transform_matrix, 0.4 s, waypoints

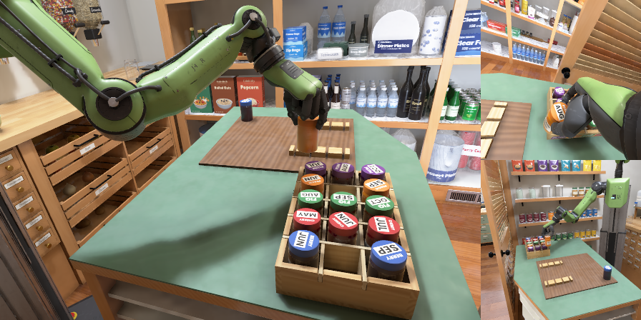R 558 -456 1064, 20 5 -98, 24 -97 0, 23, tips 16 22 124, 15 75 125, 7 45 63, -10 43 55. Base. Camera 115 -877 1293, 48 75 -46, 82 -57 -8
matrix: 0.950 0.238 0.203 0.558 0.233 -0.971 0.049 -0.456 0.209 0.001 -0.978 1.064; gripper: 0.023; thumb: 0.016 0.022 0.124; index: 0.015 0.075 0.125; middle: 0.007 0.045 0.063; ring: -0.010 0.043 0.055
base: 0.000 0.000 0.000

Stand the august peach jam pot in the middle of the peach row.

matrix: 0.975 -0.076 0.207 0.535 -0.073 -0.997 -0.022 -0.549 0.208 0.007 -0.978 1.065; gripper: 0.008; thumb: 0.018 0.038 0.120; index: 0.017 0.058 0.122; ring: -0.010 0.042 0.056
